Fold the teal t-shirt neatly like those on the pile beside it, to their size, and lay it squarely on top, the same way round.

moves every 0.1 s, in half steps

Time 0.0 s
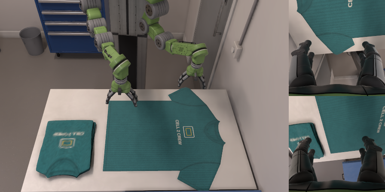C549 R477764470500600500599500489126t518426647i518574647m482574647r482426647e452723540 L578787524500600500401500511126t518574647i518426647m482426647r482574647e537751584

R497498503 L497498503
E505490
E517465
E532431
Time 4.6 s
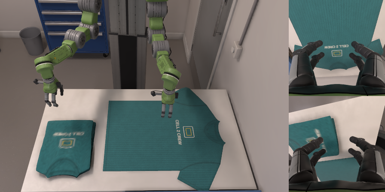C549 R384783489501600500512500599065t518459647i518540647m482540647r482460647e407734561 L536783473500600500509500600073t518545647i518456647m482456647r482544647e529739548

R489502505t500498500i500504500m500503500r500497500e496506498 L495498496r500499500
R495502503501498502500i500504500m500504500r500496500e498506497 L500500500500502500500r500501500
L500496500r500501500
R502498503500500500500
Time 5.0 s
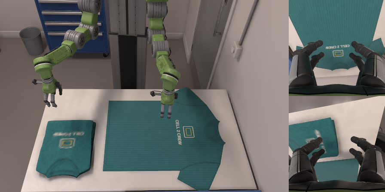C549 R383784489500600500511500599072t518456647i518544647m482544647r482456647e407735561 L536784472500600500511500599073t518545647i518456647m482455647r482544647e529739547

hold
hold
R499498503
hold
L501498504
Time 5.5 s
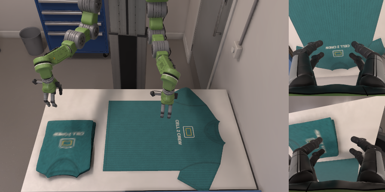C549 R383784489500600500511500599072t518456647i518544647m482544647r482456647e407735561 L536784472500600500511500599073t518545647i518456647m482455647r482545647e528739547

R501498504
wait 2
R499498503
hold
E494501
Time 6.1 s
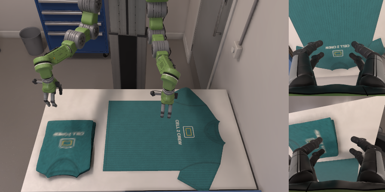C549 R383784489500600500511500599072t518456647i518544647m482544647r482456647e407735562 L536784472500600500511500599073t518545647i518456647m482455647r482545647e528739547

E475507
E445516
E412526
E382535
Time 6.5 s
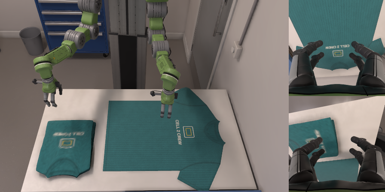C549 R383784489500600500511500599072t518456647i518544647m482544647r482456647e407735561 L536784472500600500511500599073t518545647i518456647m482455647r482545647e528739547

E359542
E346546
E343546
E351544
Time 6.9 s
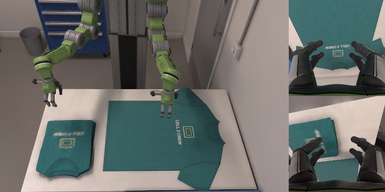C549 R383784489500600500511500599072t518456647i518544647m482544647r482456647e407735562 L536784472500600500511500599073t518545647i518456647m482455647r482545647e528739547

E370539
E397531
L500498504 E431521
hold
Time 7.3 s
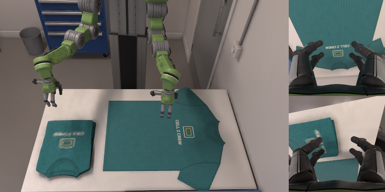C549 R383784489500600500511500599072t518456647i518544647m482544647r482456647e407735562 L536784472500600500511500599073t518545647i518456647m482455647r482545647e528739547

hold
hold
hold
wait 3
E507504
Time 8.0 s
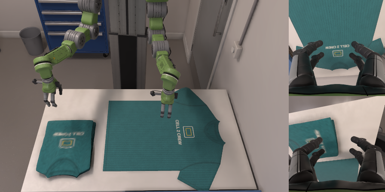C549 R383784489500600500511500599072t518456647i518544647m482544647r482456647e407735562 L536784472500600500511500599073t518545647i518456647m482455647r482545647e528739547

E527514
E549525
E559530
E547524
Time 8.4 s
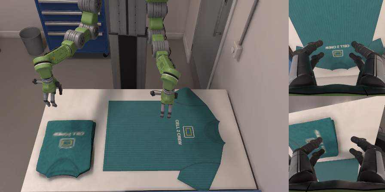C549 R383784489500600500511500599072t518456647i518544647m482544647r482456647e407735562 L536784472500600500511500599073t518545647i518456647m482455647r482545647e528739547

hold
hold
hold
hold
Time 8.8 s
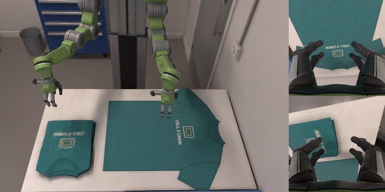C549 R383784489500600500511500599072t518456647i518544647m482544647r482456647e407735562 L536784472500600500511500599073t518545647i518456647m482455647r482545647e528739547

hold
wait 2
B502504501
B508513504
B514525508
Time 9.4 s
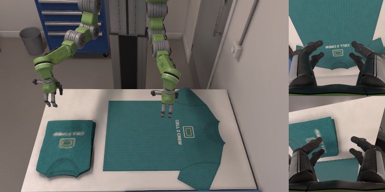C549 R384784488501600500511500599072t518456647i518544647m482544647r482456647e409735560 L537783472500600500510500599073t518545647i518456647m482455647r482545647e531739546

B520536511
B524545514
B528552516
B530556517
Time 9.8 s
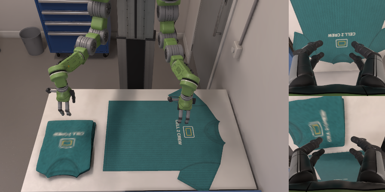C549 R408784472500600500507500600072t518456647i518544647m482544647r482456647e429735545 L562784462500600500507500600073t518545647i518456647m482455647r482545647e551739536

B531557518
B531556518
B529553516
B525547514
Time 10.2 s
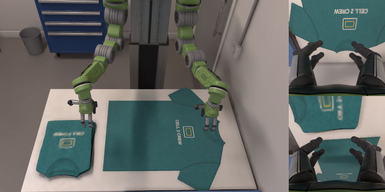C549 R435784456500600500502500600072t518456647i518544647m482544647r482456647e455735528 L589784453500600500502500600073t518545647i518456647m482455647r482545647e578739526

B521539512
B516529510
B510518506
hold
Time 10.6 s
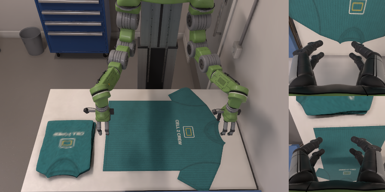C549 R457783444500600500499500600072t518456647i518544647m482544647r482456647e470735519 L611784446499600500499500600073t518545647i518456647m482455647r482545647e593739520

hold
hold
hold
hold
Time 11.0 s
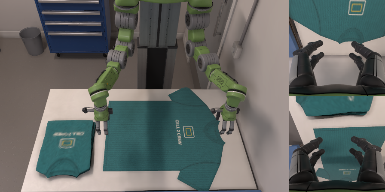C549 R454784445500600500499500600072t518456647i518544647m482544647r482456647e470735519 L608783447500600500499500600073t518545647i518456647m482455647r482545647e593739520

hold
hold
hold
hold
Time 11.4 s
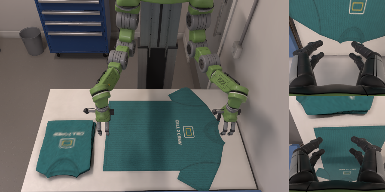C549 R456784444500600500499500600072t518456647i518544647m482544647r482456647e470735519 L610784446500600500499500600073t518545647i518456647m482455647r482545647e593739520

hold
hold
R502502500 L500502500
R504504498 L500506498
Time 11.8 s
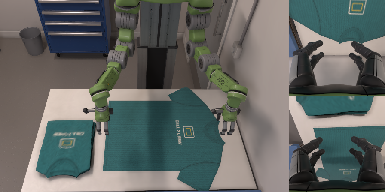C549 R455784444500600500499500600072t518456647i518544647m482544647r482456647e470736519 L609784447500600500499500600073t518545647i518456647m482455647r482545647e593739520

R504510496 L500510496
R502516494 L498516496
R502522492 L496522494
R504528490 L496528490
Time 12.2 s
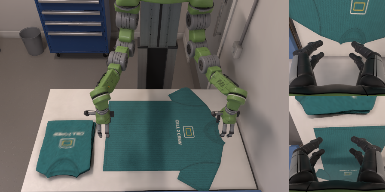C549 R456786443500600500499500600072t518456647i518544647m482544647r482456647e470737518 L609787445500600500499500600073t518545647i518456647m482455647r482545647e593741519

R506536486 L496534486
R508542484 L496542486
R506546484 L496548486
R506548486 L496550486
